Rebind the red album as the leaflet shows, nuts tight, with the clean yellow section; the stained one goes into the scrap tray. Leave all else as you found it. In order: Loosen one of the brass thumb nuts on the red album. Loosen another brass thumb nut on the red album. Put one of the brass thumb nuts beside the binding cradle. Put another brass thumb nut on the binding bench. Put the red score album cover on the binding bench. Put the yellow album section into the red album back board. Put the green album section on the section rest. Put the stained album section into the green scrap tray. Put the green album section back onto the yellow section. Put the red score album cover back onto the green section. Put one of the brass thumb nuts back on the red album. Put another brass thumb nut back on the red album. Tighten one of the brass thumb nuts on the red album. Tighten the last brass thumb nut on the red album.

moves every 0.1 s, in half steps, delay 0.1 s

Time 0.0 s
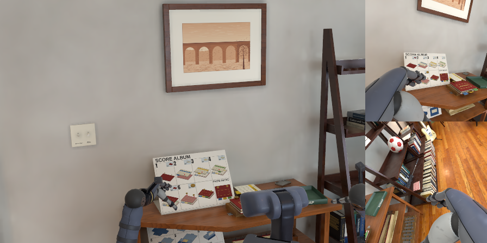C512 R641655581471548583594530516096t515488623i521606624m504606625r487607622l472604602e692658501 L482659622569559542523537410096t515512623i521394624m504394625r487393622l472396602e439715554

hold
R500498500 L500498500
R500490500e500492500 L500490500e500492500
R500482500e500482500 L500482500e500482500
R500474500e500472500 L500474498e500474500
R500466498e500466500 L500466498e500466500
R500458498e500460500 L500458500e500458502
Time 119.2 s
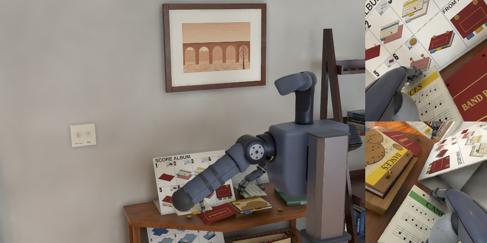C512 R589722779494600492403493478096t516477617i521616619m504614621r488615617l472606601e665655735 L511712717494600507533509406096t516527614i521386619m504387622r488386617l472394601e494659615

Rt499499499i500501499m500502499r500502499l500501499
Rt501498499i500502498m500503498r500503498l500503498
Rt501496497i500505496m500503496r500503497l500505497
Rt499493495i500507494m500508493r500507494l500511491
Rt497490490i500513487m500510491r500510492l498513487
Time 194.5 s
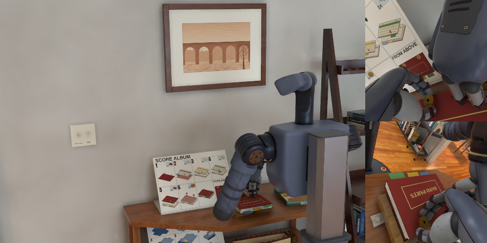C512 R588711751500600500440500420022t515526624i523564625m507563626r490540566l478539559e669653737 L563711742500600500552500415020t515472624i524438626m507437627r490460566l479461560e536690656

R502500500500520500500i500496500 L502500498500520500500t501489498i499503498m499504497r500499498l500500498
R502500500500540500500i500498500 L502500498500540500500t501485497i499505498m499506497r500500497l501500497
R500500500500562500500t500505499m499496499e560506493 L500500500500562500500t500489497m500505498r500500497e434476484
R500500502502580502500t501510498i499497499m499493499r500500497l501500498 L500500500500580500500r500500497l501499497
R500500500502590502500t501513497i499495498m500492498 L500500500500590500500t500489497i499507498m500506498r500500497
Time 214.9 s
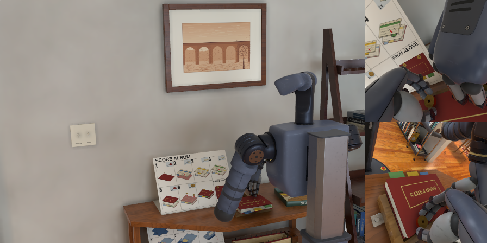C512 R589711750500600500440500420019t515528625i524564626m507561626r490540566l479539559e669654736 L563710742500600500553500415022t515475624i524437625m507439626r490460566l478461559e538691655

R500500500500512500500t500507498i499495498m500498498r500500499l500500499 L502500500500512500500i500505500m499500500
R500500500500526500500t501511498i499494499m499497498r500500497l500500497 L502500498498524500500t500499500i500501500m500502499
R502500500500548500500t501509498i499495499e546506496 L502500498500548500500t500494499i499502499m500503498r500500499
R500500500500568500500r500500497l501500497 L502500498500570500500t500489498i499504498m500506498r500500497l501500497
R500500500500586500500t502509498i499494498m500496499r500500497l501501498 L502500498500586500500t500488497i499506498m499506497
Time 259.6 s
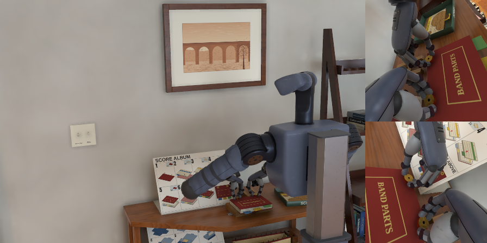C512 R589711750500600500415500552017t513529624i524560625m507562625r490540559l479540553e690662729 L563711742500600501419500441017t517470624i524437625m506439625r490460559l479460554e503665661

R500500502502532500500t506521493l500501498 L502500500498532500500t499485495r500499498l500499498
R500500502502530500500i498491497m499489495r500501498e487512496 L502500498500530498500t498482494i499508498m499507497r500499498
R500500502500520500500 L502500498500520498500t497481493i499509497m499508496
Lt496480493i499511497r500499499l500499499
Rr499502499l500501499 Lt495481493r500499499
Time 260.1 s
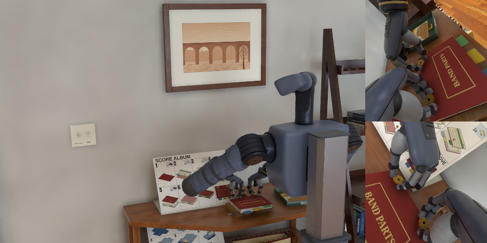C512 R589711750500600500428500569016t513529624i524559625m507562625r490542556l478541551e688665728 L563711742500600500409500458016t519469624i524436625m505440625r490458557l478459552e504664665

Lm501508497
Rt505516496i498493498m499492497r500501500 Lt496485496i498508498m501506498
Rt502506499i499498499m500497499r500499500l500499501 Lt498495499i499502499m500502499
Rt500499500i500501500m500501500 Lt500501500i500499500m499500500
R502500500t500498500i500502500m500502500r500499500 Lt500502500i500498500m500498500
Rt500497500i500503500m500504500 Lt500503500i500497500m500496500
Rt500497500i500504500m500504500 Lt499504500i500496500m500495500
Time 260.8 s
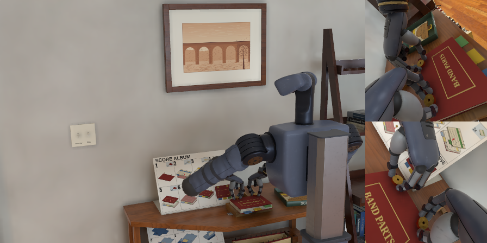C512 R589711750500600500428500569022t513526624i524562625m506564625r490542556l478541551e688665728 L563711742500600500409500459021t520472624i524434625m505437625r490458556l478459551e504664665

Rt501489500i500516500m500512500r500500503l501500502 Lt498512500i500489500m500485500r500502503l501502504
Rt502483500i500521500m500518500r500499503l501499505 Lt497518500i500483500m501480500r500502506l500501503
Rt502487500r500499507 Lt497515500r500501505l501502506
Rm500509500l500499502 Lr500500503
Rr500500503l500500502 Lt498503500r500500502l501501504
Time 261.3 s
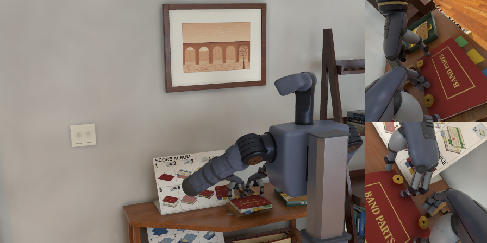C512 R589711750500600500428500569058t515510624i524584625m506583625r490540563l478540556e688665728 L563711742500600500409500459059t516490625i524416625m506416625r490460562l479461557e504664665

Rt500499500r500500502 Lr500500502
Rr500500502 Lr500500502
Rr500500502l500500502 Lr500500502l500500501
Rr500500502 Lr500500502
hold
Rl501500501
hold
R500496500 L500496500
R500480500 L500478500
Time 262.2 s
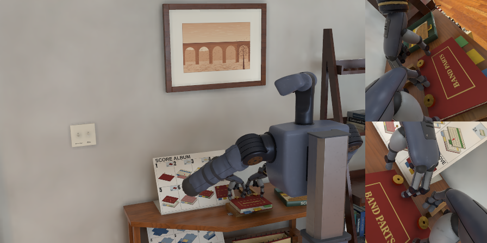C512 R589711750500600500428500569060t515509624i524584625m506584625r490540566l479540559e688665728 L563711742500600500409500459060t515491625i524416625m506415625r490460566l479461560e504664665

R502462500 L498458498502498500500
R512446498505496507500 L492444491507492495500
R524436496511492514500 L484440481512484488500e463480454
R541440490519486527500 L474446470520472478500
R555448488525482536500 L469454463527464473500
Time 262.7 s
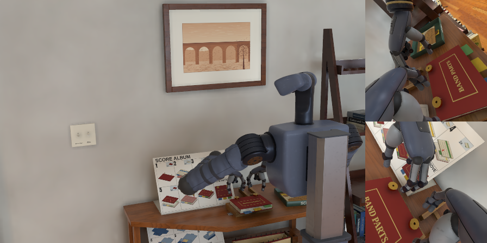C512 R591700750495600504426493567060t515509624i524584625m506584625r490540566l479540559e693661729 L561700741504600505412506453060t515491625i524416625m506415625r490460566l479461560e499661660

R563454486528480542500 L466460460529462470500
R563454488528480544500 L466462460529462468500
R563462490528480542500 L466466461531460468500
R564470492526480540500 L467472463529460470500
R566474494517488525500 L469476467526466475500
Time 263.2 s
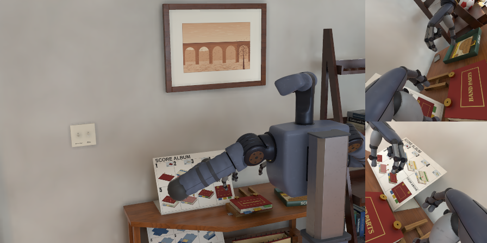C512 R606686748457587525426451546060t515509624i524584625m506584625r490540566l479540560e724656712 L553688731524590536440543433060t515491625i524416625m506415625r490460566l479461560e489654628

R568478495508498513500 L474480470522472478500
R567480500503506506500 L472482469517476483500
R569484501500508500500 L458480459505478493500
R569486501497510496500 L448476451496482501500
R561490501497510496500 L451480454494486503500
